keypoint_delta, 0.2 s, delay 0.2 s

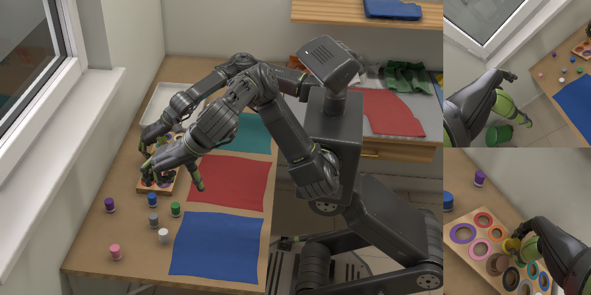R -241 1085 1329, -1 100 0, -99 -1 -11, 21, tips 16 27 124, 24 63 125, 7 64 125, -10 43 56, -22 42 51. L -111 749 822, 0 100 0, 97 0 -23, 96, tips 15 12 123, 23 -106 124, 6 -106 125, -10 -40 66, -22 -39 60. Base. Camera 1141, -1 62 78, 100 1 0

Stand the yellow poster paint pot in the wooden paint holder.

R500502501485500497514500501t502515496i498491497m500494498r500499500l501499501 L500500500t500500500i500500500m500500500r500500500l500500500 B500500500
